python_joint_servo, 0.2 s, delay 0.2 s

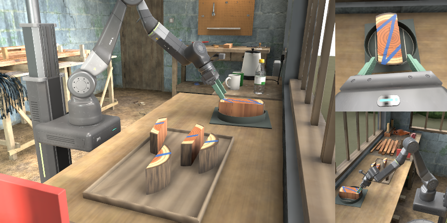R joints -32 38 92 -39 23 -122, 637 232 105, 56 6 -82, 11 -99 0, 89. Torso joints 399. Base. Camera 861 -1008 402, -35 89 -29, 93 37 0
arm.servo_j([-0.553, 0.668, 1.599, -0.681, 0.401, -2.130])
arm.gripper.move(0.089)
torso.move(0.399)
base.move(0.000, 0.000, 0.000)

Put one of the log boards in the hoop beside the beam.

arm.servo_j([-0.505, 0.579, 1.601, -0.538, 0.593, -2.136])
